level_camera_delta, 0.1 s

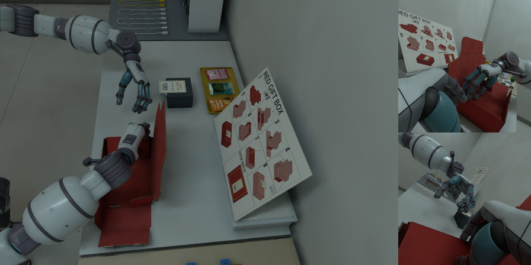R -149 869 648, 13 88 47, 23 -48 84, 31, tips 21 33 153, 30 84 154, 6 84 154. L -206 825 794, -30 67 -67, -82 17 54, 69, tips 21 -15 153, 30 -102 154, 6 -107 154. Base. Camera 953, 6 77 63, 100 -8 0

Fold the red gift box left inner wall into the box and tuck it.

R502510499498500501497t500500500i499495499m500500500 L496494496510516484491t500498500i500505500m500511500 B500500500
